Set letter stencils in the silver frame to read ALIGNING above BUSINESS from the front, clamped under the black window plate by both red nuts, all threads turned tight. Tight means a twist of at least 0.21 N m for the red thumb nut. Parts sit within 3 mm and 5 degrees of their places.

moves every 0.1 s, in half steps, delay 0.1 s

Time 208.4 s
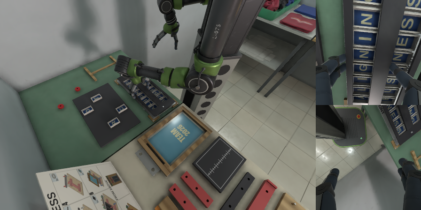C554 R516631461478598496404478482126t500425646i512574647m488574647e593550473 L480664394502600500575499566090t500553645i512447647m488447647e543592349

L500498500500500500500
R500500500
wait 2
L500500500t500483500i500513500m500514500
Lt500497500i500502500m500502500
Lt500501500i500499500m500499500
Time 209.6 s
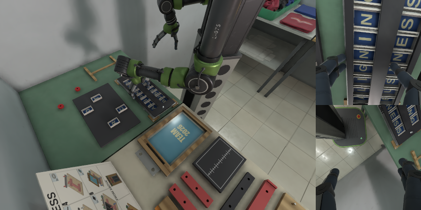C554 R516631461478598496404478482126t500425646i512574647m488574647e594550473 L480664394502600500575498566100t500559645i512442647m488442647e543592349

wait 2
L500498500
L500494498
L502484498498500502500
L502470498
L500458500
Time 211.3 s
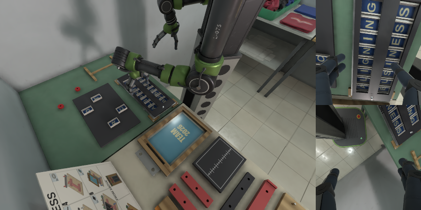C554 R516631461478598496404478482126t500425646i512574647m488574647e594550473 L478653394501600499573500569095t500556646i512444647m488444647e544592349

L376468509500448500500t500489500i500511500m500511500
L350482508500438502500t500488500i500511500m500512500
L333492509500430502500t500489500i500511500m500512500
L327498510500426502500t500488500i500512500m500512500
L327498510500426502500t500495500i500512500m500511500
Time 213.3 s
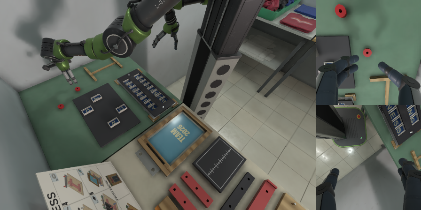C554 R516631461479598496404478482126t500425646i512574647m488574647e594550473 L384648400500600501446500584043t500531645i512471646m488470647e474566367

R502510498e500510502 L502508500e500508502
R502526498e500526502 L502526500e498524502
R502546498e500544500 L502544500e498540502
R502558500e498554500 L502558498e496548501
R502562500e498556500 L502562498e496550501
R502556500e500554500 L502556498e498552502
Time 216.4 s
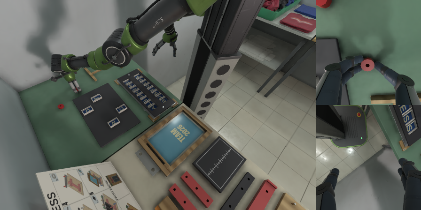C554 R516645461479598496404478482126t500425646i512574647m488574647e593564473 L384667400500600500446500584024t500521645i512481647m488481647e470576367

L504498499t500490496i500507497m500506497
Lt500487496i500510497m500509497
Lt500489496
L502490500i500510497m500509498
L502474500
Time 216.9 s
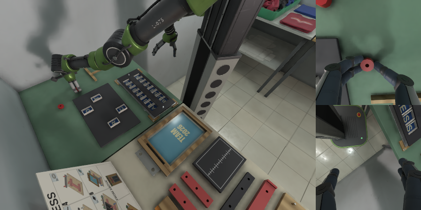C554 R516645461479598496404478482126t500425646i512574647m488574647e593564474 L384667400500600500446500584021t500519644i512481646m488481646e471577367

L511458504
L529444509m500509497
L557444521
L591456535
L623470550
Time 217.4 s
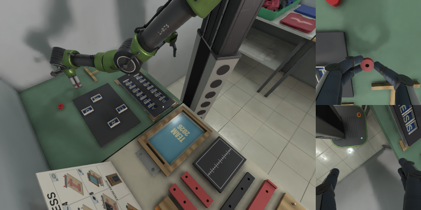C554 R516645461479598496404478482126t500425646i512574647m488574647e593564474 L389658402500600500446500584021t500519644i512481646m488481646e479584366

L646478558
R502500500 L657482564
L663482565
L662484567
L663484565
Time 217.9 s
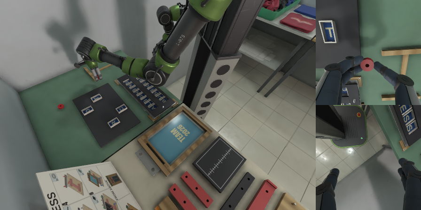C554 R516645461479598496404478482126t500425646i512574647m488574647e594564472 L418654414499600500446500584021t500519644i512481646m488481646e504599365

L661484565
L657484564
L644486558
L621488549
L587492535
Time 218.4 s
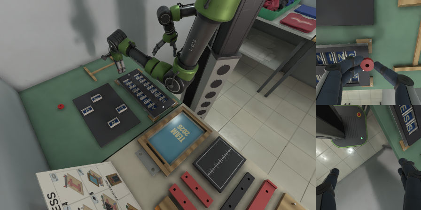C554 R516645461478598496404478482126t500425646i512574647m488574647e594564472 L451650428499600499446500584021t500519644i512481646m488481646e528605360

L553494522
L524496511
L509498504
hold
hold
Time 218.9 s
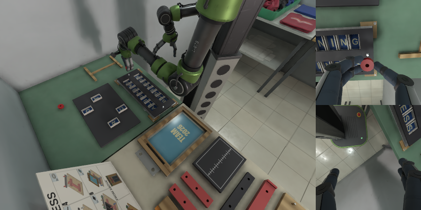C554 R516645461478598496404478482126t500425646i512574647m488574647e594564472 L458650431500600500446500584021t500519644i512481646m488481646e530605358

hold
L498510498496500497500
L497524495495500495500
L496536497
L498542498
L500540498
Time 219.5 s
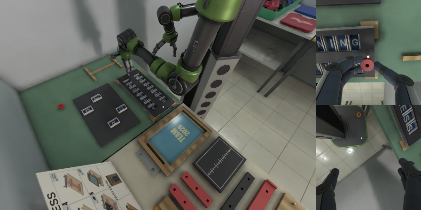C554 R516645461478598496404478482126t500425646i512574647m488574647e594564472 L458653431502600497446503584021t500519644i512481646m488481646e529605359

L500534498
L500526498
L500518498
L500512500
L500508500
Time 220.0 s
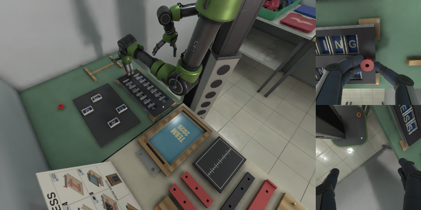C554 R516645461478598496404478482126t500425646i512574647m488574647e594564472 L458659431502600497446504584021t500519644i512481646m488481646e530605359

L500508500
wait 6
L500502498
hold
hold
L502502498500546500500
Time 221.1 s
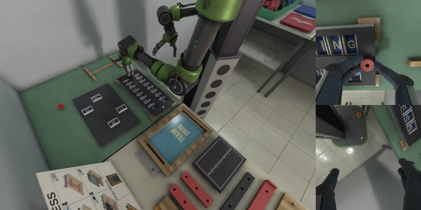C554 R516645461478598496404478482126t500425646i512574647m488574647e594564472 L458661431502600497446503584021t500519644i512481646m488481646e530605359

L502502498500592500500
L502502498500632500500
L502502498502646500500
L502502498502652500500
L502500498502648498500
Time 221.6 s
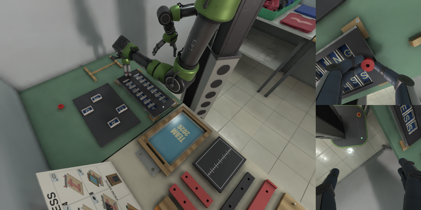C554 R516645461478598496404478482126t500425646i512574647m488574647e594564472 L458661431500600496501504600021t500520644i512482646m488483646e525605361

L502500498502612498500
hold
L500500498500526498500
hold
Lt500491498i500509497m500507498
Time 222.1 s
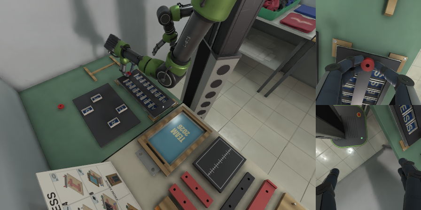C554 R516645461479598496404478482126t500425646i512574647m488574647e594564472 L458661431498600498565503576021t500520644i512482646m488483646e517602367

Lt500493498i500508497m500506498
Lt500496499i500504499m500503499
Lt500499500i500501500m500501500
Lt500501500i500499500m500499500
Lt500502500i500498500m500498500
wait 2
L503498484
L505496454505500497500
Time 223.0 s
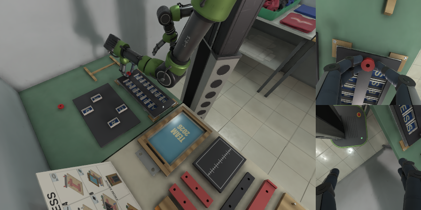C554 R516645461478598496404478482126t500425646i512574647m488574647e594564472 L458661431498600497566503575026t500523645i512479646m488480646e517602367

L519494453
L541496489505500497500t500498499
L535498541
L493500580i500499500m500498500
L446500569t500500501i500499500
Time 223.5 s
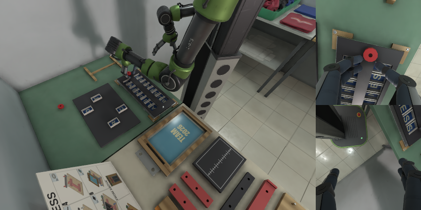C554 R516645460478598496404478482126t500425646i512574647m488574647e594564472 L463660429500600500566501575028t500523644i512475647m488480646e520603365

L417498521
L437496468i500510498
L496500424i500504499m500507499
L554500431i500501500m500502500
L588502478t500498499i500499500
